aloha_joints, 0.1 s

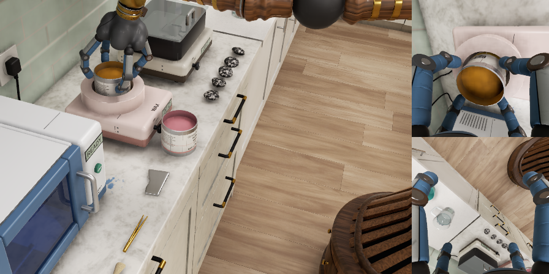R joints -36 102 75 116 73 98 8, 558 -414 1231, 0 0 -100, 0 100 0, 195, tips 0 -110 179, 109 0 179, 0 109 179, -109 0 179. L joints 25 84 -84 32 77 -73 53, 999 388 1004, 27 4 -96, -68 -70 -22, 101, tips 0 60 179, 61 0 179, 0 -61 179, -61 0 179. Torso joints 368. Camera 445 1401 1711, 21 -75 -63, -95 -32 6
[0.430, 1.463, -1.460, 0.565, 1.340, -1.271, 0.928, 0.52, 0.000, 0.060, 0.179, 0.061, 0.000, 0.179, 0.000, -0.061, 0.179, -0.061, 0.000, 0.179, -0.630, 1.776, 1.311, 2.017, 1.275, 1.708, 0.136, 1.00, 0.000, -0.110, 0.179, 0.109, 0.000, 0.179, 0.000, 0.109, 0.179, -0.109, 0.000, 0.179, 0.368]

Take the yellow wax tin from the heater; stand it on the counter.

[0.435, 1.456, -1.460, 0.575, 1.333, -1.265, 0.935, 0.47, 0.000, 0.055, 0.179, 0.056, 0.000, 0.179, 0.000, -0.056, 0.179, -0.056, 0.000, 0.179, -0.630, 1.777, 1.311, 2.018, 1.274, 1.708, 0.135, 1.00, 0.000, -0.110, 0.179, 0.109, 0.000, 0.179, 0.000, 0.109, 0.179, -0.109, 0.000, 0.179, 0.368]
